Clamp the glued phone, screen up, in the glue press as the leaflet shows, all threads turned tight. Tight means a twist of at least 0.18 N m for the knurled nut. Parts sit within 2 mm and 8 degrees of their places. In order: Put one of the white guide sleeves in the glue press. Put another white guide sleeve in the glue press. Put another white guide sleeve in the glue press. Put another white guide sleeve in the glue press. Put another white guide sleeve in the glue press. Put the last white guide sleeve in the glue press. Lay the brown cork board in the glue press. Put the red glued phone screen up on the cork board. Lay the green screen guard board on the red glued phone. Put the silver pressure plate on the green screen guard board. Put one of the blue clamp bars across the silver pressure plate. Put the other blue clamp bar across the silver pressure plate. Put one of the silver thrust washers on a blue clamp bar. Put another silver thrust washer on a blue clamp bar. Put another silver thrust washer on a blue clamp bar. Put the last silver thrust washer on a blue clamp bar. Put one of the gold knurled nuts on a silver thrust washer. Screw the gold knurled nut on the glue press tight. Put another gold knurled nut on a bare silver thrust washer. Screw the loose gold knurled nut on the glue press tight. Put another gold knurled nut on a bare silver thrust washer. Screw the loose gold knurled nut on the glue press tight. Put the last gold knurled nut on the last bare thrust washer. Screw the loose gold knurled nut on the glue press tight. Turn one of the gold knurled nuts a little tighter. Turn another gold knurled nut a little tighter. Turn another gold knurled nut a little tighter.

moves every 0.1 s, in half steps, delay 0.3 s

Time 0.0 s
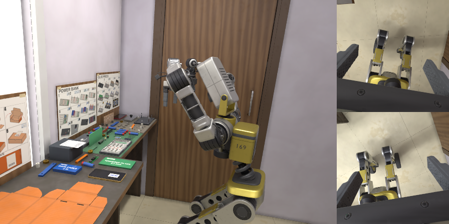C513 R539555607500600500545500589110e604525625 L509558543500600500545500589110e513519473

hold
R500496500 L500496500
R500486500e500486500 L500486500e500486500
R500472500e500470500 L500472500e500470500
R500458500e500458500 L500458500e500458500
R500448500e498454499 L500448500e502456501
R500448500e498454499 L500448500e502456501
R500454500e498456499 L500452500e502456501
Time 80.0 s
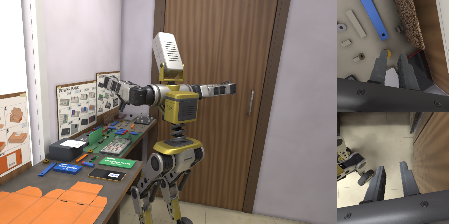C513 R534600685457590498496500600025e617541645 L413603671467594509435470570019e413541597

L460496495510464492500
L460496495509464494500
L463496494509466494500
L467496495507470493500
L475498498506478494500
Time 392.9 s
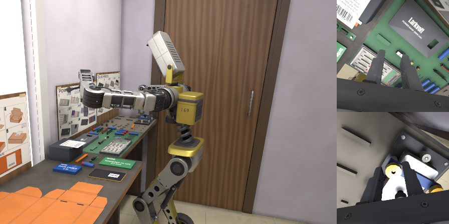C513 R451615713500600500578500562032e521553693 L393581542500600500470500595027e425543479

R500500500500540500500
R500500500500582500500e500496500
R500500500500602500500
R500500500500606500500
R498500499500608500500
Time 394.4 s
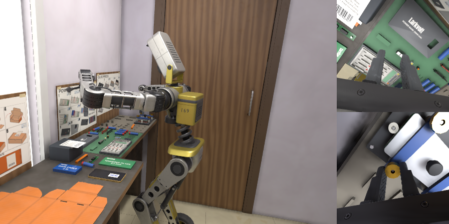C513 R452615712500600500562500422023e520552693 L393581542500600500470500595027e425543479

R500500500500606500500
R500500500502606501500
R498500499502600501500
R498500499500564500500e500492500
R498500499500516500510
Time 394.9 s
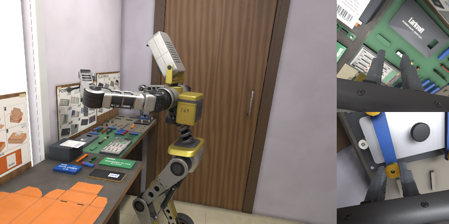C513 R452615713500600500470500404023e521553693 L393581542500600500470500595027e425543479

R498500499500460500509
R500500500500418500500
R502500501500398500500
R502500501500394500500
R502502501500394500500
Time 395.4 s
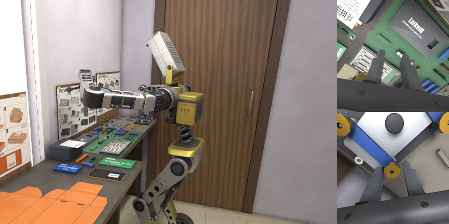C513 R451615712500600500439500420032e521552693 L393581542500600500470500595027e425543479

R500502500501394498500
R500500500501394498500
R500500500500394500500
R500500500500394500500
R500500500500394500500e497496501
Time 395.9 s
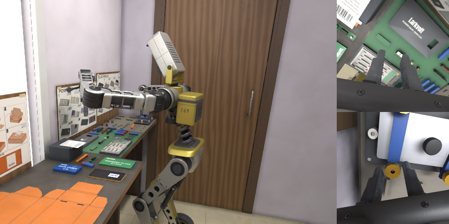C513 R452615713500600500530500404032e521553693 L393581542500600500470500595027e425543479

R500500500500394500500
R499498502500394500500
R500500500500394500500
R500500500500394500500
R500500500501394498500
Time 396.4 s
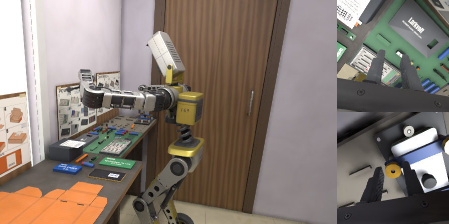C513 R451615712500600500596500471032e521553693 L393581542500600500470500595027e425543479

R500500500501394498500
R500500500500392500500e497496501
R500500500500400500500
R502500501500438500500
R500502500500484500484
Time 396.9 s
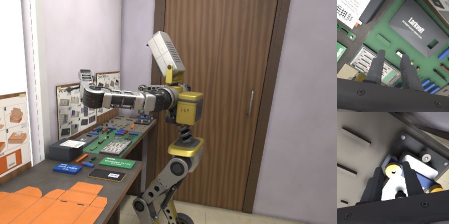C513 R451615712500600501578500562032e520553693 L393581542500600500470500595027e425543479

R500500500500540500500
R500500500500582500500
R500500500500602500500
R500500500500606500500
R498500499500606500500e497494501
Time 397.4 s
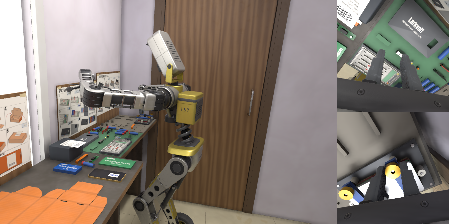C513 R451615713500600500552500585025e521553693 L393581542500600500470500595027e425543479

R498500499500606500500
R498500499500606500500
R498500499500606500500
R498500499500606500500
R498500499499606502500
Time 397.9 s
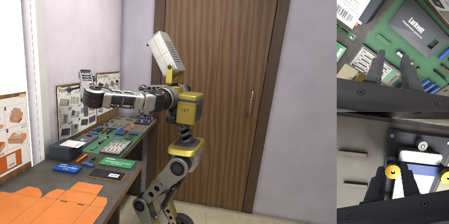C513 R452615713500600500600500507025e520553693 L393581542500600500470500595027e425543479

R498500499499606502500
R498500499500606500500
R498500499500606500500e497496501
R497500501500608500500
R497500501502608501500
